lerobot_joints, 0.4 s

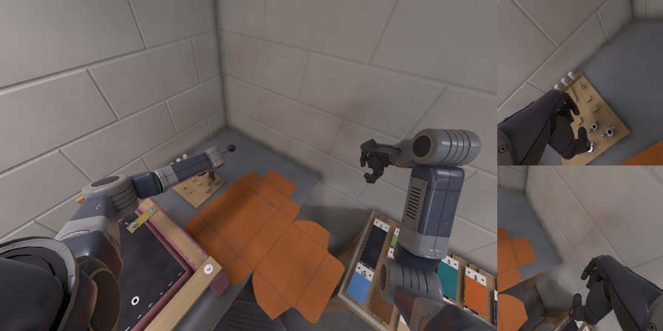R joints 32 42 -23 104 22 -105 3, 523 -278 303, -1 0 -100, 100 0 -1, 17, tips 17 24 106, 17 70 108, 6 43 74, -10 40 66, -21 39 59. L joints 33 62 -93 61 28 -76 97, 607 280 74, -1 0 -100, -58 -82 1, 14, tips 17 -27 106, 17 -67 108, 6 -44 74, -10 -40 66, -21 -39 60. Torso joints 699. Base. Camera 112 13 738, 66 10 -75, 16 -99 0
{"right_j1.pos": 31.9, "right_j2.pos": 42.5, "right_j3.pos": -22.6, "right_j4.pos": 104.0, "right_j5.pos": 21.7, "right_j6.pos": -104.9, "right_j7.pos": 3.3, "right_grip.pos": 18, "right_thumb_x.pos": 17.4, "right_thumb_y.pos": 24.1, "right_thumb_z.pos": 106.5, "right_index_x.pos": 16.8, "right_index_y.pos": 69.7, "right_index_z.pos": 108.1, "right_middle_x.pos": 6.2, "right_middle_y.pos": 43.3, "right_middle_z.pos": 74.2, "right_ring_x.pos": -9.9, "right_ring_y.pos": 40.2, "right_ring_z.pos": 65.9, "right_little_x.pos": -21.4, "right_little_y.pos": 39.3, "right_little_z.pos": 59.3, "left_j1.pos": 32.5, "left_j2.pos": 61.8, "left_j3.pos": -93.4, "left_j4.pos": 60.9, "left_j5.pos": 28.3, "left_j6.pos": -75.7, "left_j7.pos": 97.5, "left_grip.pos": 14, "left_thumb_x.pos": 17.1, "left_thumb_y.pos": -26.5, "left_thumb_z.pos": 106.4, "left_index_x.pos": 17.2, "left_index_y.pos": -66.9, "left_index_z.pos": 107.7, "left_middle_x.pos": 6.4, "left_middle_y.pos": -43.9, "left_middle_z.pos": 74.4, "left_ring_x.pos": -9.8, "left_ring_y.pos": -40.1, "left_ring_z.pos": 65.9, "left_little_x.pos": -20.7, "left_little_y.pos": -39.2, "left_little_z.pos": 59.7, "t1.pos": 699.0, "forward.pos": 0.0, "left.pos": 0.0, "turn_left.pos": 0.0}

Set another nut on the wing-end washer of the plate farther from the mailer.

{"right_j1.pos": 31.9, "right_j2.pos": 42.6, "right_j3.pos": -22.6, "right_j4.pos": 104.0, "right_j5.pos": 21.7, "right_j6.pos": -105.0, "right_j7.pos": 3.4, "right_grip.pos": 18, "right_thumb_x.pos": 18.1, "right_thumb_y.pos": 23.8, "right_thumb_z.pos": 106.5, "right_index_x.pos": 16.2, "right_index_y.pos": 69.3, "right_index_z.pos": 107.4, "right_middle_x.pos": 6.2, "right_middle_y.pos": 43.3, "right_middle_z.pos": 74.3, "right_ring_x.pos": -9.9, "right_ring_y.pos": 40.9, "right_ring_z.pos": 65.8, "right_little_x.pos": -21.1, "right_little_y.pos": 38.5, "right_little_z.pos": 59.1, "left_j1.pos": 30.3, "left_j2.pos": 58.5, "left_j3.pos": -94.8, "left_j4.pos": 55.4, "left_j5.pos": 26.2, "left_j6.pos": -71.0, "left_j7.pos": 99.6, "left_grip.pos": 15, "left_thumb_x.pos": 17.1, "left_thumb_y.pos": -26.5, "left_thumb_z.pos": 106.4, "left_index_x.pos": 17.2, "left_index_y.pos": -66.7, "left_index_z.pos": 107.7, "left_middle_x.pos": 5.5, "left_middle_y.pos": -43.9, "left_middle_z.pos": 74.6, "left_ring_x.pos": -9.8, "left_ring_y.pos": -40.1, "left_ring_z.pos": 65.6, "left_little_x.pos": -20.4, "left_little_y.pos": -39.2, "left_little_z.pos": 59.9, "t1.pos": 698.1, "forward.pos": 0.0, "left.pos": 0.0, "turn_left.pos": 0.0}
